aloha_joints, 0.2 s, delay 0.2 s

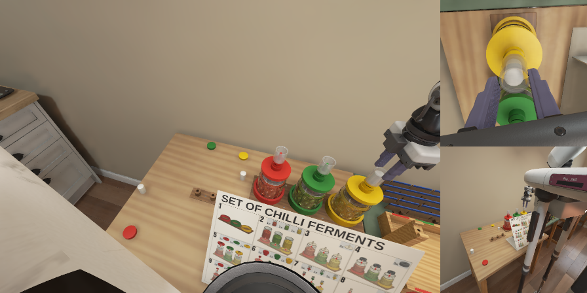R joints 70 107 -86 97 -73 91 -86, 725 -178 260, 0 0 -100, -92 -40 0, 34. Torso joints 678. Base. Camera 239 41 670, 59 35 -73, 51 -86 0
[1.228, 1.862, -1.507, 1.690, -1.276, 1.596, -1.507, 0.31, 0.678, 0.000, 0.000, 0.000]

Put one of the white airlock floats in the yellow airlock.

[1.228, 1.871, -1.497, 1.686, -1.266, 1.605, -1.507, 0.31, 0.678, 0.000, 0.000, 0.000]
